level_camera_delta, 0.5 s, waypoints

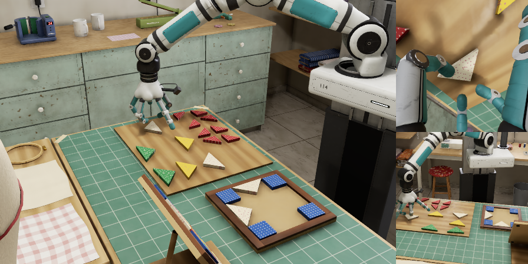R -162 677 1373, 0 100 0, -90 0 -43, 47, tips 0 -31 132, 112 -37 130, 19 25 132, -18 25 133, -112 -37 129. Base. Camera 727, 0 47 88, 100 -1 0

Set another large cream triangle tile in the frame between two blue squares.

R501535499500500500501t500499500i499500501m500500500r500500500l500501500 B500500500
